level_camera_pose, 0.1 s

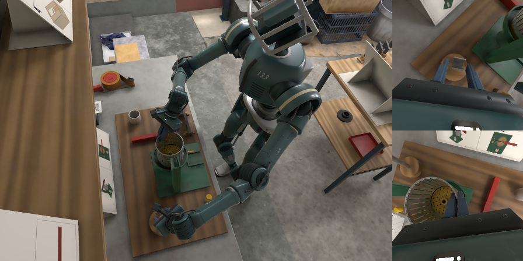R -106 1001 618, -36 87 -35, -70 0 71, 5. L -82 1054 303, -40 82 41, 71 0 71, 41. Base. Camera 2050, 4 83 55, 100 -5 0
R474750405464587465430500571005 L480764326460582541571500571041 B500500500

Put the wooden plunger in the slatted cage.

R474752405465587464430501571000 L478767327460582540571500571041
